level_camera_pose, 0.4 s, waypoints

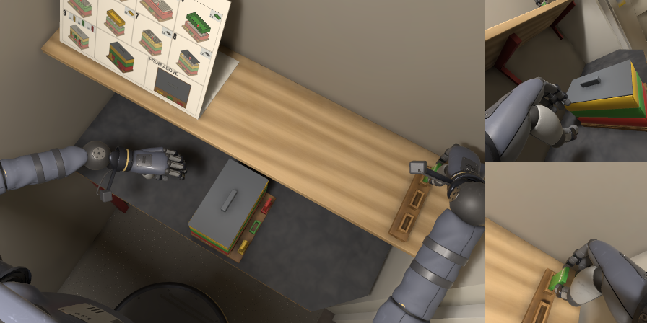R 443 881 308, -1 99 13, 51 -10 86, 15, tips 15 25 124, 15 66 125, 6 44 65, -10 41 58, -21 41 53. L -165 1161 381, 41 91 1, -91 41 -3, 37, tips 15 -21 124, 21 -73 125, 4 -73 125, -13 -73 122, -28 -75 109. Base. Camera 2115, 2 94 35, 100 -3 0
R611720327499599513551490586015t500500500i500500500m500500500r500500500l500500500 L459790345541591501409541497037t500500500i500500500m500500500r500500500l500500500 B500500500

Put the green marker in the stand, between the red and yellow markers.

R611718327499599513551490586000t501507499i500493499m500501498r499501499l500501499
